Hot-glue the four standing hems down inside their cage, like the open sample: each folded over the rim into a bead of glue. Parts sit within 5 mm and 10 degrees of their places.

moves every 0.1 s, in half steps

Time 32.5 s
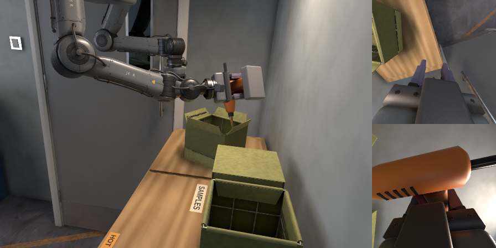C519 R558539476598492519485409540055e428518429 L489570548500600500423500564040e408514576

hold
hold
hold
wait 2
R496486502 L509500489498500498500
R492474505 L520498475498500496500
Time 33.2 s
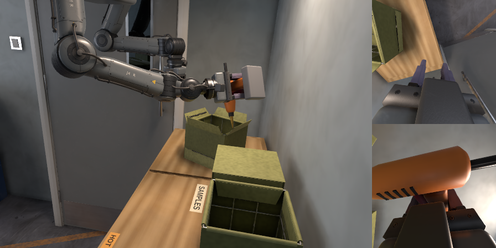C519 R558539476598492519485409540055e427518429 L490570547500600500423501564040e408515576

R484462497 L535496454496500494500
R475454486 L550496439491500491500
R467464462 L555496428491500491500
R460480441 L553496430491500491500
R457488427 L539496447493500492500
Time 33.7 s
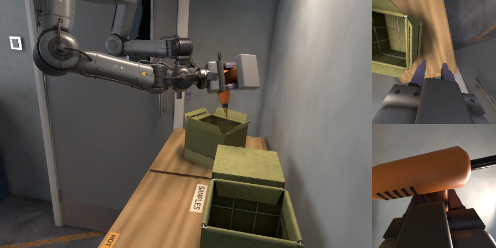C519 R550530469598492519485409540055e419515419 L502569531508599493423510563040e423520577

R459492429 L524498468496500494500
R470496448 L513500485
R484498467
R493498484
R498498494
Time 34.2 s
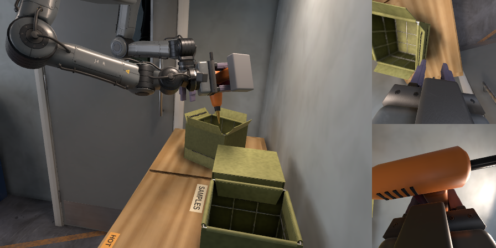C519 R543529457598492519485409540055e412510410 L506568526510599491424514563040e427521577

hold
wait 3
R500500500
hold
hold
hold
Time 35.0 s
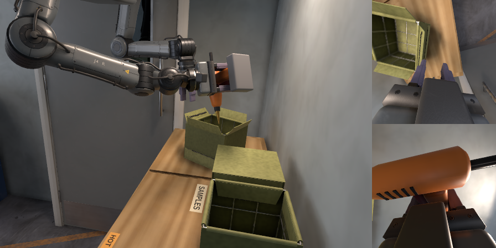C519 R543529456598492519485409540055e412510410 L505568527511599491424514563040e427521577

L500514500
L500532500
R502498500 L502554500
L502568498
L510554493502500502500
